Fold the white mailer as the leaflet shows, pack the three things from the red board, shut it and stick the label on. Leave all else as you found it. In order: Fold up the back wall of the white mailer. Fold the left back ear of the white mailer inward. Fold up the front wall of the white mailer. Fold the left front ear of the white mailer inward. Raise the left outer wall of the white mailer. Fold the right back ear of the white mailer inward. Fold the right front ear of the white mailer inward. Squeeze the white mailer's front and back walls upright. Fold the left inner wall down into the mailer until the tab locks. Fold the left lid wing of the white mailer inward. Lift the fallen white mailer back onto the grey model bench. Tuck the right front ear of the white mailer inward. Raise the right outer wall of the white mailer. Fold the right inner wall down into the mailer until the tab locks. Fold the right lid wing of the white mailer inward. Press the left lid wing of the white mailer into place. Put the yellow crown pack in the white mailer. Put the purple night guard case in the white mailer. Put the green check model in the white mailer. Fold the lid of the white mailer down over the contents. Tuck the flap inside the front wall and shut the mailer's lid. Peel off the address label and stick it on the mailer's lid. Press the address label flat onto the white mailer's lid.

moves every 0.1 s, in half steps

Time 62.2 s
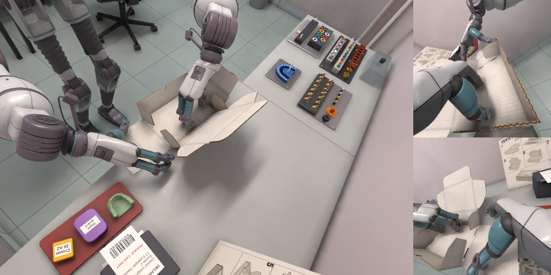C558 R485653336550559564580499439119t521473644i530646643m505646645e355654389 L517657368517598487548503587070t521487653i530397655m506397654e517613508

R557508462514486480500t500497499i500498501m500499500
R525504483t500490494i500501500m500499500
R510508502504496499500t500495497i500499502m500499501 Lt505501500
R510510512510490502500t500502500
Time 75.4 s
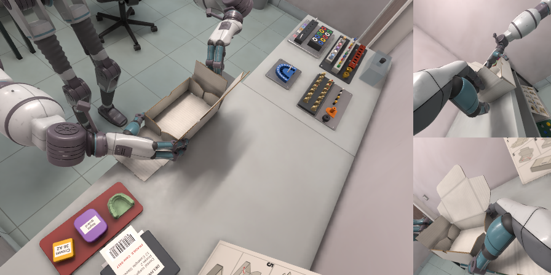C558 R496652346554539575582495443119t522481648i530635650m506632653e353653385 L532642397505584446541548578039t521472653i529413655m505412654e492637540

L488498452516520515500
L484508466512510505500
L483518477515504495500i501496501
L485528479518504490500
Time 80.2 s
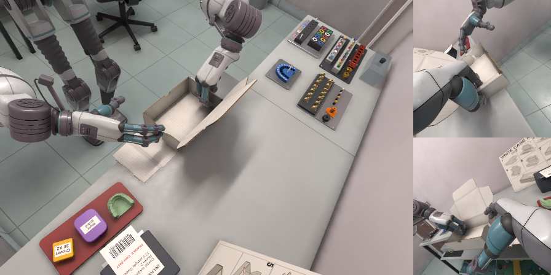C558 R478642354564537567575487435119t521479648i530639648m506637651e334655398 L528653383516599495560495580004t522451651i530427653m506427653e511621509

R528460613503520485500i500489506m500495503e507532628 L507502496
R534470610504518486500t500505503i500494503m500495502e502520604 L508502493
R543478611506514489500m500499500e484504556 L508502493
R549484609510512494500t500507502i500497501m500498500e489500536 L506502495
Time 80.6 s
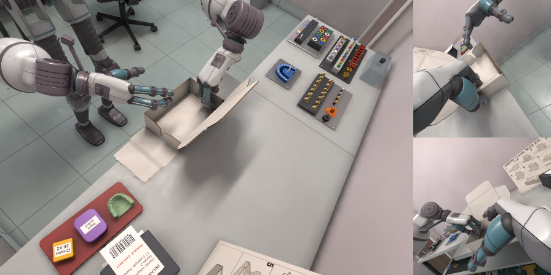C558 R486634377576529558564482425119t521486652i530630654m506629655e333659419 L530653382516599495560495580004t522451651i530427653m506427653e511621508

R557494604515508495500t500502501i500498501e507502526 L505502496
R568502600516506497500t500502501e523506517
R582514596520502501500t500499500e542510503
R596524587525498505500e563510491
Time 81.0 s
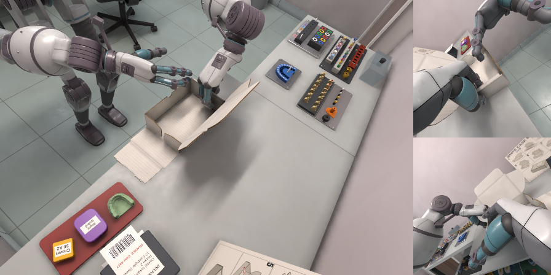C558 R500634399579521557560491420118t521489653i530626655m506629654e337660424 L530653381516599495560495580004t522451651i530428653m506427653e511621507

R578522560521498506500i500502499e555508487
R538512526e528502492
Re505500496
R497498500500498500500
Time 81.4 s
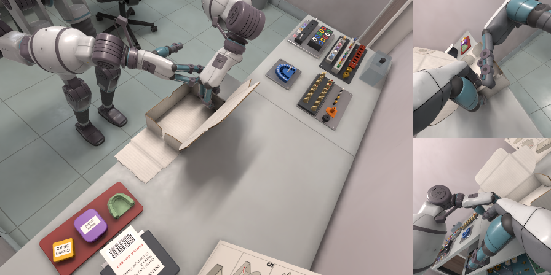C558 R510637407578517560561500420117t522488653i530623656m506629654e345661422 L531653381516599495560495580004t522451651i530428653m506427653e511620507

R499500498
hold
hold
hold
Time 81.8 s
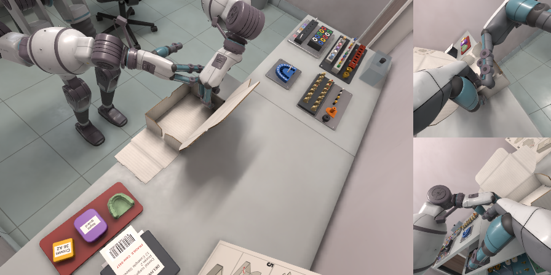C558 R510637407578518560561500421117t522488652i530623656m506629654e344661421 L530653381516599495560495580004t522451651i530428653m506427653e511620507

Rt500499500i500506498
R500500500m500501500
Rt500498499i500506498
Rm500502500
hold
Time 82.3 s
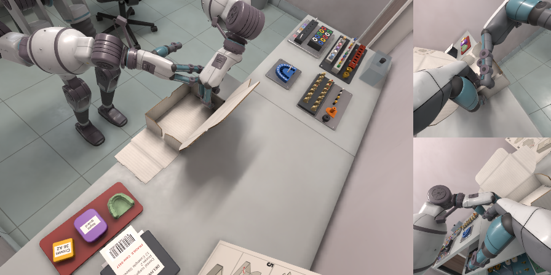C558 R510637407578518560561500421119t522487652i530625655m506630654e344661421 L530653381516599495560495580004t522451651i530428653m506427653e511620507

hold
Ri500504499
hold
hold
R499516498t500503501i500499500m500497500e490498488
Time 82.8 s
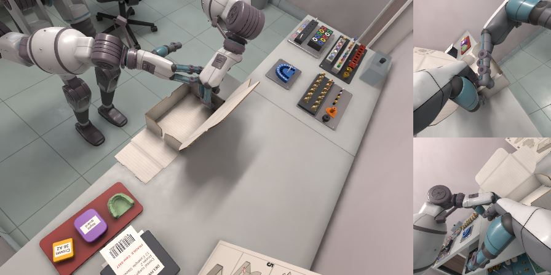C558 R510637407578518560561500421119t522486651i530629654m506630654e344661421 L530653381516599495560495580004t522451651i530428653m506427653e511620507

R497532500t500502501i500499500m500498500e483496477
R497538500
R499538498 Lt502481493m501508497
R500540500m497499500
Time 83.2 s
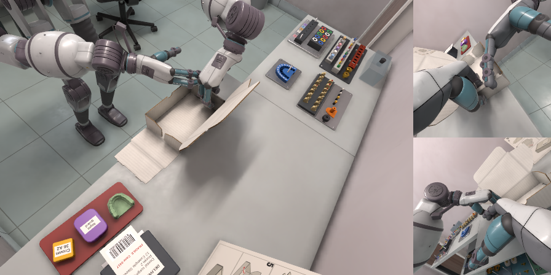C558 R510641407578517560561498421119t521488652i530628654m512629654e341660417 L530653382516599495560495580004t522451651i530428653m506427653e511620507

R501542502m494499500 Lt502483494i499512496m501507497
R503542500m491498501 Lt501486495i499510496m500506497
R503538500m488497501 Lt501491497i500507498m500504498
R503534500i498499501m485496502 Lt501497499i501503499m500502499
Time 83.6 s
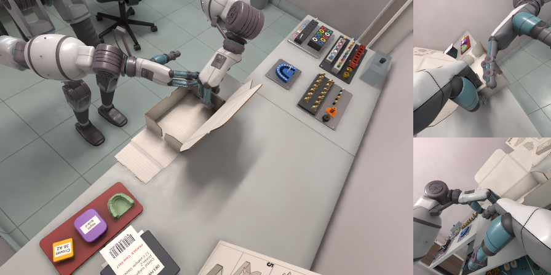C558 R509644407579517559560492421119t521488652i532629654m518631653e340660415 L530653382516599495560494580005t521451651i529426654m506426654e511621507

R504532499m483495502 Lt501501500i501500500m501500500
Ri498499500m481494502
Ri499499500m480493502 Lt501501500i500499500m500499500
Ri499500500m479492502 Lt501501500
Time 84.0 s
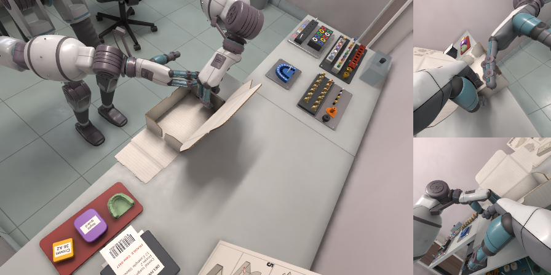C558 R509644407579517558560491421119t521488652i532628654m516631654e340659414 L530653382516599495560494580009t521454651i530425654m507425654e511621507

Ri499500500m478492501 L503500497t501503500i500497500m500497500
Rm478491501
Rm477490501 Lt500503500m500498500
Rm476490501 Lt500505501
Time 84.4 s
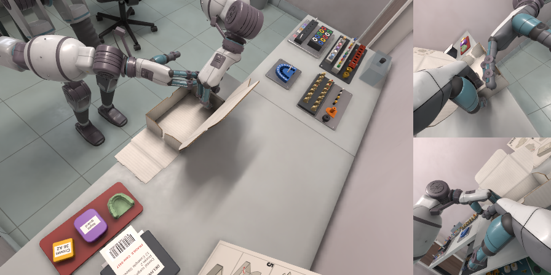C558 R509644407579517558560490421119t521488652i532628654m516630654e340659414 L530653382516599495560494580014t522457651i530422654m506422654e511621507

Rm475489501 Lt500506501i500498500m499498500
R503530500m474489501 Lt500507501i500497500m500497500
R503528500i499500500m474488501 Lt500504501
R506526500 L503502497t500506501i500495500m500496500
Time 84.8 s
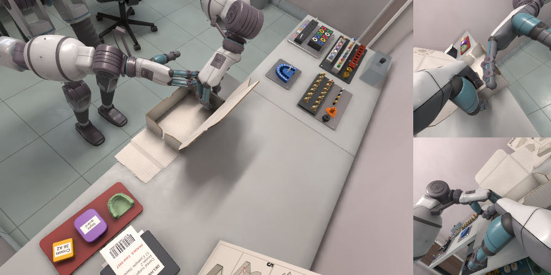C558 R509644407579517559560490421119t521488652i532627654m514630654e340659414 L530653382516599495560494580024t522464653i530420654m506419654e511621507

R506524500i498501500m476488501 L503498497m500496500
R503526500m477488500 L503476497
Ri499500500 L503450497501498502500
L503436497
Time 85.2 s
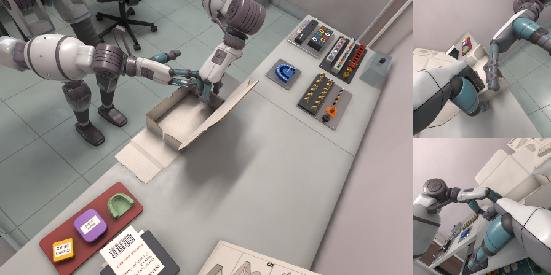C558 R509643407579517559561491421119t521488652i530629654m510628654e340660414 L530649382516599495560494580032t521468653i530416654m506416654e513619507

Rm479489500 L506436500498496504500i500501500m500501500
L518440518492484518500
Rm479490500 L534444537485468534500
R503532503 L545456549484460543500t500499500
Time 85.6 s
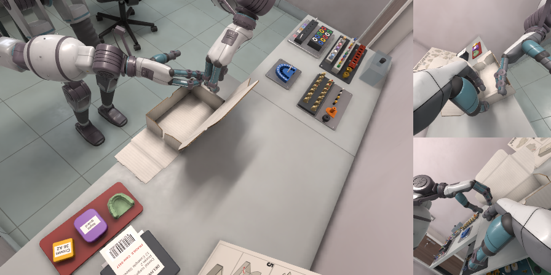C558 R509643406579517559561490421119t521488652i530628654m510627654e340659413 L532634385505599491549506587031t521468653i530417654m506416654e514618511

Rm479490501 L547468549485458544500
L549478545487458543500
L550488539487460543500
L556496531490460543500
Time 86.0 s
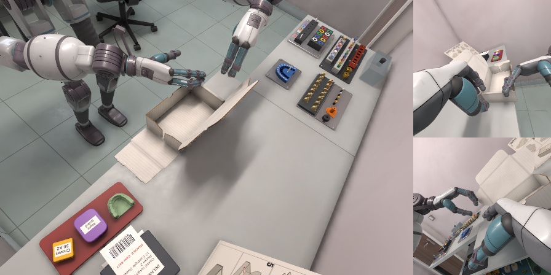C558 R509642407579517559561490421119t522488652i530628654m509628655e340660414 L540628395479595478516526595030t522467653i530417654m506416654e510623522

Rm479489500 L558504521492460543500
L559512507497460542500
L559518494500460543500
L558522479500462543500
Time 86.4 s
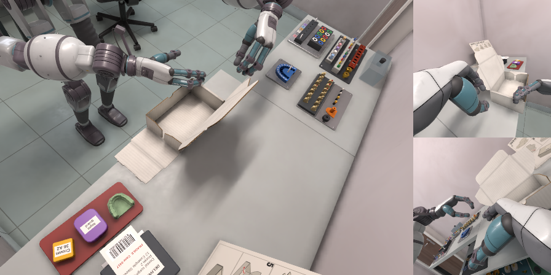C558 R509642407579517559561490421119t522488652i530628654m509628655e340660414 L551628397458584466480528594030t522467653i530417654m506416654e507626524

L555526469502464543500
L549530455505464543500
L541530444505466543500
Rm479490499 L536532435504468541500
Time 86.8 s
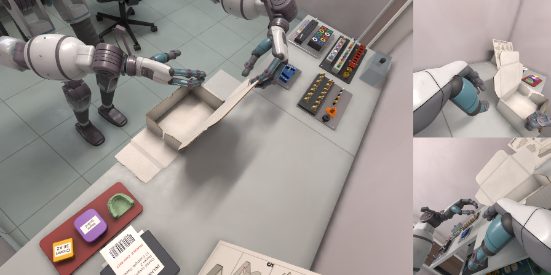C558 R509642407579517559561490421119t522488652i530628654m509628655e340660414 L559632390445571456453516587030t522467653i530417654m506416654e506628516

L528530434504470539500
L517520456504480523500
L507510481502492509500
hold
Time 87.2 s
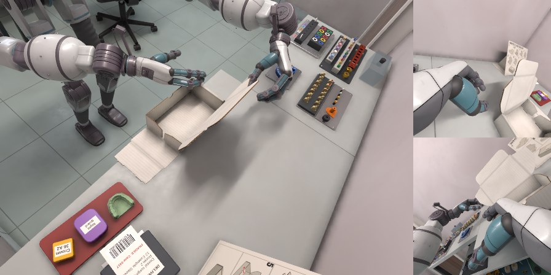C558 R509642407579517559561490421119t522488652i530628654m508628654e340660414 L563635380438559448437501577030t522467653i530417654m506416654e505628509

hold
Rm479490500
hold
L505506496
Rm479490501 L507508496
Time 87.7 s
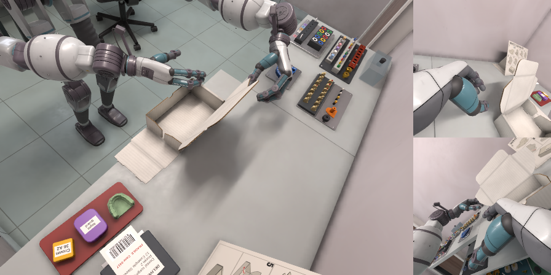C558 R509642407579517559561490421119t522488652i530628654m508628654e340660414 L563635380438559448436502577030t522467653i530417654m506416654e505628509

L506508495
hold
Rm479490500
hold
hold
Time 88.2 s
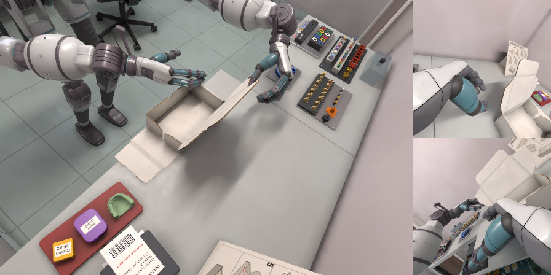C558 R509642407579517559561490421119t522488652i530628654m508628655e340660414 L564636379438559448437502577030t522467653i530417654m506416654e505628508

L491504487
L478504474501500502500
L469504464
L468502466
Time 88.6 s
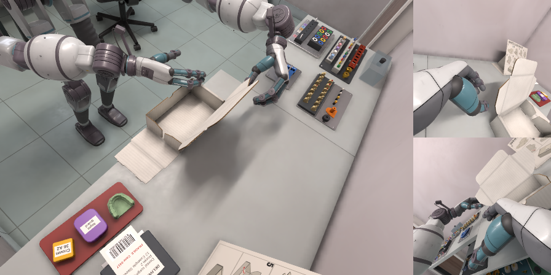C558 R509642407579517559561490421119t522488652i530628654m508628655e340660414 L559636375438559448437501577030t522467653i530417654m506416654e504629506

L459494493497496497500
L450484522493492492500
Rm479491499 L454484529496490495500
L462492514502490506500t500502500i500499500m500499500
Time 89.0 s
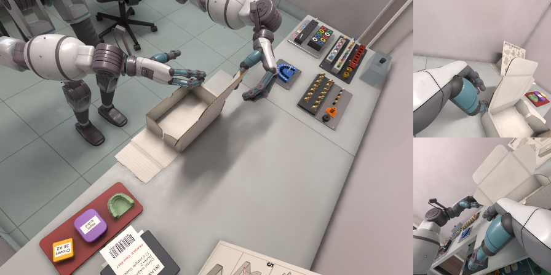C558 R509642407579517559561490421119t522488652i530628654m508628655e340660414 L550633376442560444434505575029t521466653i530417654m506416654e498635514

L472498492511492519500t501503500
L475504477519492528500t502505500i500498500
L480504467520492530500t503505501m500499500
L484504463519490528500t503501501i500501500m500501500
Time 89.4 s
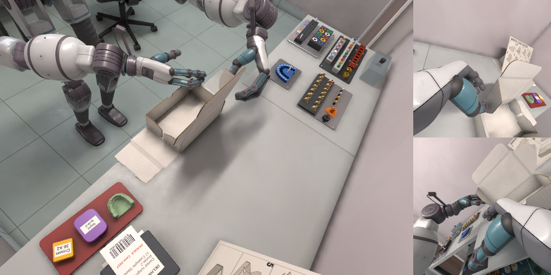C558 R509642407579517559561490421119t522488652i530628654m508628654e340660414 L543632375437556446429486569033t519468653i530415654m506415654e498634512

L487504464517488525500t503501500i500501500m500500501
L488504465513488518500t503494500i500503500m500502500
Rm480491501 L491506471506488510500t503486497i500507498m500504498
L496506477502488506500t503483496i499509498m500505498
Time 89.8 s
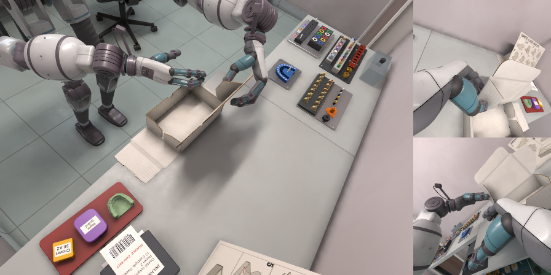C558 R509642407579517559561490421119t522488652i530628654m508628654e340660414 L540632369434552445426471561025t520463652i530419654m506418654e498634506

L497506484500490503500t502493498i500504499m500502499
L498504489500492500500t502500500
Lt502500501i500502500m500501501
Rm480490500 L502504493t502498500
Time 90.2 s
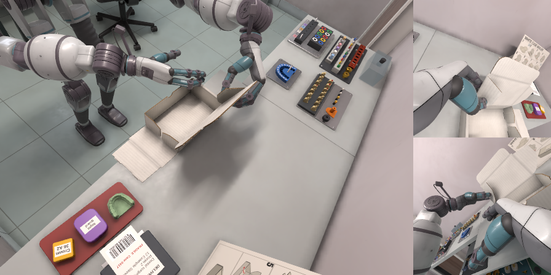C558 R509642407579517559561490421119t522488652i530628654m508629655e340660414 L540632367437552442423471557017t520458651i530422653m506420653e496635506

Lt502497500i500503500m500502500
Lt502496499i500504499m500503499
Rm480489500 Lt502495499i500505499
Lt502494499i500505499m500502500
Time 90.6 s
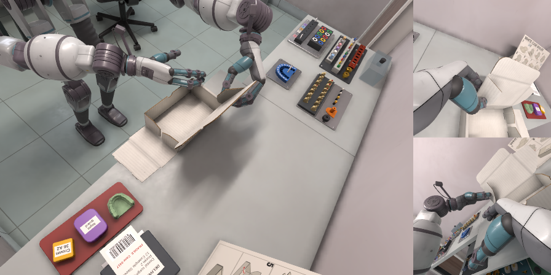C558 R509642407579517559561490421119t522488652i530628654m508629655e340660414 L539632367437552441423471557014t521457651i530423653m506423653e496635506

Lt502493499i500505499m500502500
Lt502492498i500506499m500502500
Lt501491497i500507498m500503499
Rm480490499 Lt501490497i500508498m500504499
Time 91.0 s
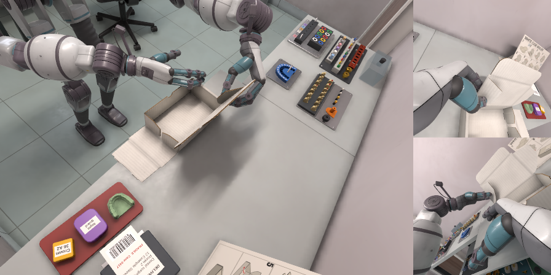C558 R509642407579517559561490421119t522488652i530628654m508628655e340660414 L539632367437552441423471557009t521454651i530426653m506425653e496635506

Lt501490497
L505504496t501492498i500505499
Rm480490500 L509506495500502500500t500498500i500501500m500499500
R501532502 L513506497500504500500t500501500i500499500m500499500
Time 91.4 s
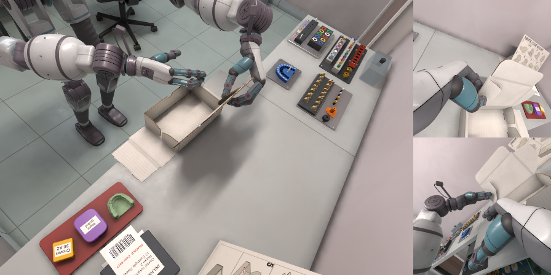C558 R509642407579517559561490421119t522488652i530628654m508628654e340660414 L540632366437551442423471557005t521452651i530428653m506427652e497635506

R504516502 L514504507500510500500t500501500i500499500
R505496503517502514500e516506534 L511502522499514496500t500499499m500501500
R505478503e514504517 L519502537494516487500t500498499m500500501
R499466498m486491500e510502502 L527500543486518478500t500499499i500501499m500499500
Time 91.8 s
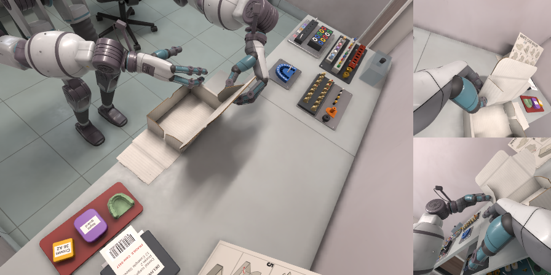C558 R510638407579518559560493421117t522488652i530628654m495624654e342660415 L542632370434553446427475564010t521455651i530425654m506426653e499633508

R471466475m492495500e480492480 L532480544482516470500t500502499i500497499m500495500
R439472447t500503501i500497501m506497501e445480455 L530452538484512466500t500509500i500492500m500491500
R432488437490502501500t500507501i500494501m514498500e432474445 L519434528484512463500t500516501i500487500m500488501
R446508443467504499500t500510501i500491501m515496500e440474452 L503438519484514463500t500519502i500484501m500487501
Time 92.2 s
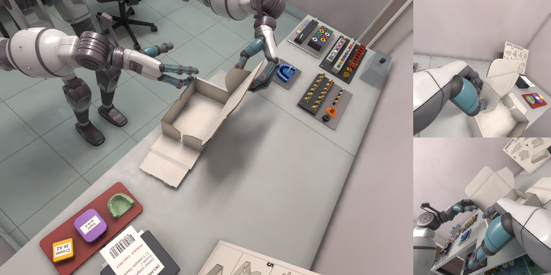C558 R501632398579520558560495420109t522491653i530625655m497618655e333657407 L549623378443562446432501573028t521465651i530416653m506417653e502631515

R460516450456506498500t500511500i500490500m509494500e448476461 L489444512486516462500t500515502i500487501m500487501
R464516452453506498500t500510499i500491499m504491499e450476464 L480446504486518462500t500512501i500490501m500488501
R461518452455506499500t500509499i500491499m501490499e450476469 L468456496489522462500t500511500i500491500m500488500
R458516451453506498500t500510500i500491500m500490500e451474474 L460462490490522461500t500511500i500490500m500489500
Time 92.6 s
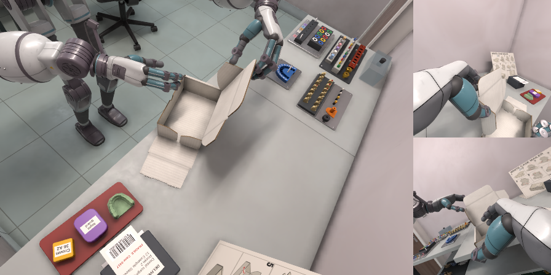C558 R492636387582536545556468424084t522505653i530611655m506608654e323652399 L545612380455571446446527580062t521483653i530400655m506401654e504630518

R460518453455506497500t500510500i500491500m500490500e452474478 L454472484491522462500t500511500i500489500m500489500
R460522453455506497500t500511500i500490500m500489500 L450488482496524464500t501511500i500489500m500490500
R461520452453506498500t500510500i500489500m500495500 L451506479498524467500
R462520453455506499500t500508500i500495500m500496500 L452518478502524469500
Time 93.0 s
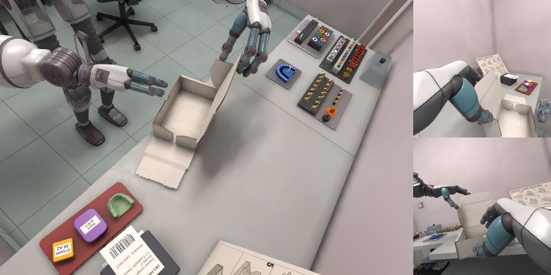C558 R484640376584547527552442437059t522518653i530599655m506596654e313646395 L536608376468580450470542586089t521496653i530387655m506388654e505628517

R462522453455506499500t500502500i500495500m500497500 L451536479504522470500t500502500
R462522453453506498500t500502500i500497500 L452546481505522472500
R461524452453506498500t500503500i500496500m500499500 L452562481509520474500t499501500
R462524453453506498500t500499500i500499500 L456564483509518474500
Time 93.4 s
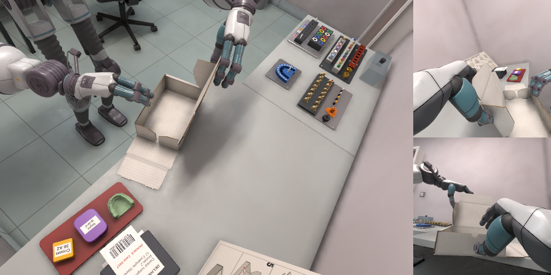C558 R476644365586551506548423458051t522522653i530593655m506593654e305643394 L526617372478588457493542590092t521498653i530385654m506387654e505628515

R462530453455506499500t500501500i500499500 L459570486510516475500t500499500i500501500
R465530453456506498500 L460572487513514475500
R464532452456506498500 L464572489514512477500
R465534453455506499500 L468572491516510478500
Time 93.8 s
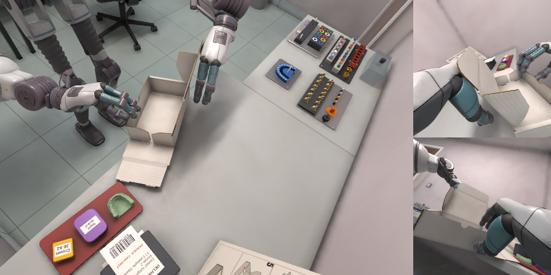C558 R468650354586548485546413484050t522523653i530593655m506593654e301641397 L518632370491594467510534594091t521498653i530386654m506387654e504629514

R467534452453506501500i500501500 L474572494517506477500
R467536452456506501500 L478568495519500479500
R467538452456506501500 L486560502520492480500
R468536454457506500500 L497554505521486482500
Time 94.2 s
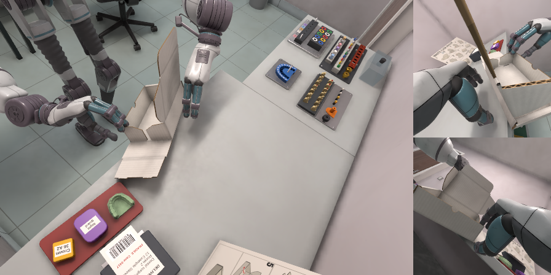C558 R461657343585540466546412512050t522523653i530594655m506594654e301642401 L514647370506598480514519597091t521498653i530386654m506387654e503630512

R480524470472504501500 L511542509524474485500
L520534511525464486500
L518526508516474491500
Ri500499500 L507524505
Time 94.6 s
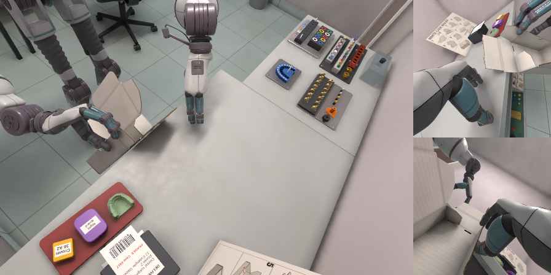C558 R458659338585535460546414523051t520522653i530594655m506593654e301643403 L517654372517599498496503600091t521497653i530386654m506387654e501631508

L503526503502498499500
L501526502
R500502500 L497518500
hold
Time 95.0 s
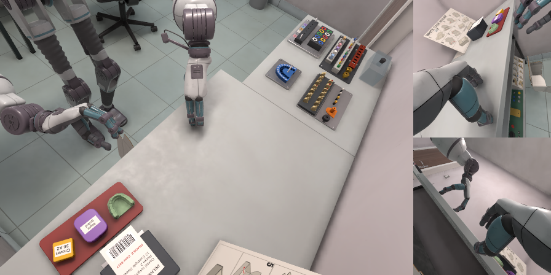C558 R458659339585535460546414522050t521523653i530593655m506593654e301643403 L517658372518598499495502600091t520498653i530386654m506387654e500632508

hold
L501512502
Lt503499500
hold
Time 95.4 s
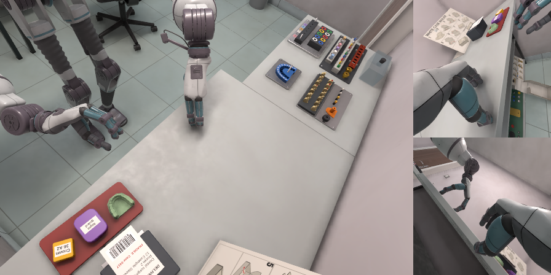C558 R458660339585535460546414522050t521523653i530593655m506593654e301643403 L517658372518598499495502600091t520498653i530386654m506387654e500632508

Lt503498501i501501501
hold
Lt503498501
R496506498505502509500t500502500i500498500m500497500 L501498502t504498501
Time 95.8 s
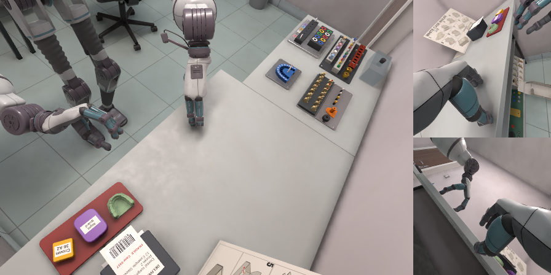C558 R458660339585535460546414522050t521523653i530593655m506593654e301643403 L517658372518598499495502600091t520498653i530387655m506387654e500632508

R486514499517502523500t500504499i500497499m500499500 L500472500
R477518498526500533500t500501500i500499500 L498452513t501498500m500501500
R475520498528498536500t500501500i500499500 L492450536t498495500i499502500m500502500
R475524498530500538500t500506500i500496500m500498500 L486468567t498502499i499499499m500499500
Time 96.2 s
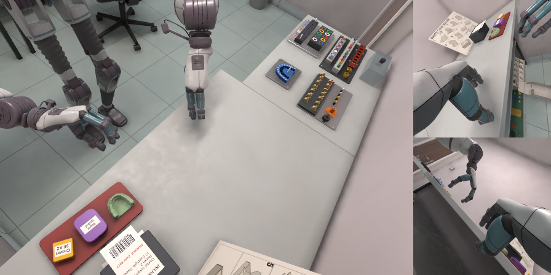C558 R454664338575558467563423509046t522525653i530591654m506592654e292631389 L517650376518598499495502600087t522494654i530388655m506388654e502631510

R479524500528500539500t500500501i500499500m500500501 L480482591i500499499m500499500
R479538494516488534500t500499500i500501500m500499500 L479490605
R473564481492470525500 L479492608t500501500
R468586469479456518500m500499500 L478492606
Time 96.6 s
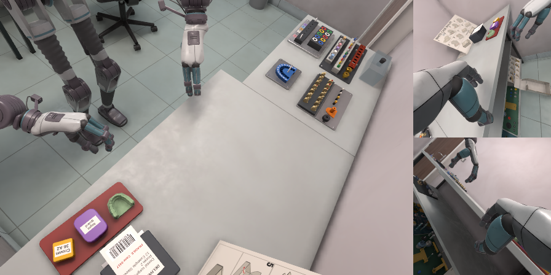C558 R448674338561577479579440509044t521526653i530590654m506591654e289611363 L512647397518598498495503600090t521497653i530387654m506387654e501631530

R467592465475450517500 L478492606
R466590463473448515500e555446413 L479496605
R466590466473448518500e558474439 L484504604
R467594471474448519500e562492452 L491522597
